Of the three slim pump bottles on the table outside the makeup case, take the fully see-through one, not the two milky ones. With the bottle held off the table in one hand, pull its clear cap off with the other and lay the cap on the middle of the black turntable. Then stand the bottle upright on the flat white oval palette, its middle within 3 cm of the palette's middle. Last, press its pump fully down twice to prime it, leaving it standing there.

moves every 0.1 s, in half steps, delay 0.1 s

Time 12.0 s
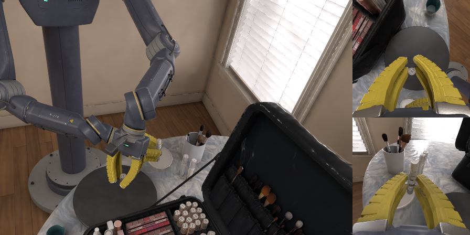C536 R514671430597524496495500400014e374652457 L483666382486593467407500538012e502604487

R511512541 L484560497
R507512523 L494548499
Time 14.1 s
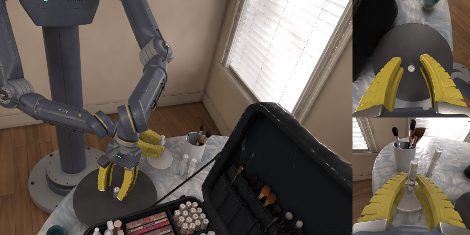C536 R515676436596528495495500400014e376654463 L481669382486593466407500538043e503605488

R500508500 L500414542e559476529
L500408551e561474534
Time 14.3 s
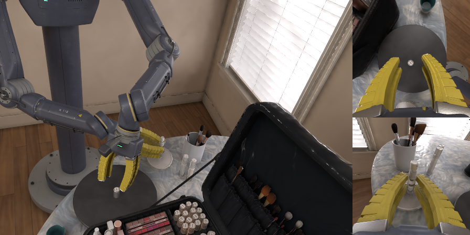C536 R515677436595530495495500400014e376654464 L481660386487593466407500538064e510603491

R500504500 L499408557
L498408559
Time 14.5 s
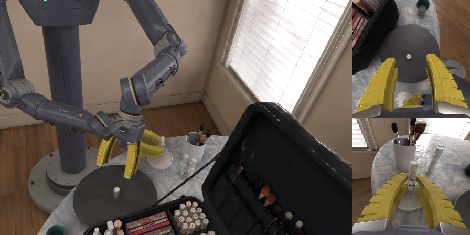C536 R515677436595530495495500400014e376654464 L481650392487593466407500538071e516600495

L497408561
L498408559
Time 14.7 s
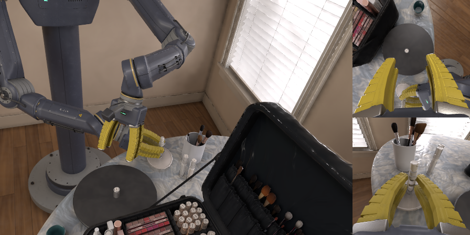C536 R515677436595530495495500400015e376654464 L481641398487593466407501538071e523595499

L499418553
L499432544
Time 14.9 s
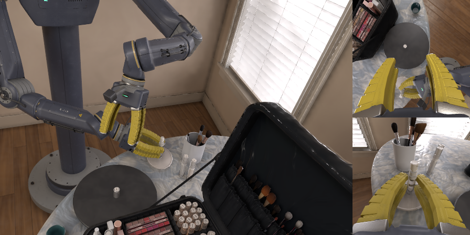C536 R515677436595530495495500400015e376654464 L481631405487593466407501538071e527590501

L499456526
R500504500500500500528 L500478513
